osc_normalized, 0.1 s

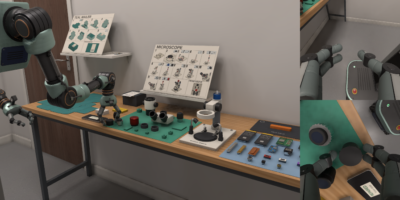R 506 -201 21, 0 0 -100, -80 61 0, 50, tips 0 -34 146, 12 33 146, -12 33 147. L 217 92 66, 0 -88 -47, -100 0 0, 30, tips 0 24 145, 12 -23 146, -12 -23 146. Base. Camera -632 -1101 532, 84 48 -27, 49 -87 -3

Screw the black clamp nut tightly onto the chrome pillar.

[0.000, 0.000, 0.000, 0.000, 0.000, 0.000, 0.36, 0.000, 0.000, 0.000, 0.000, 0.000, 0.000, 0.000, 0.000, 0.000, 0.000, 0.000, 0.000, 0.000, 0.000, 0.000, 0.53, 0.000, 0.000, 0.000, 0.000, 0.000, 0.000, 0.000, 0.000, 0.000, 0.000, 0.000, 0.000]
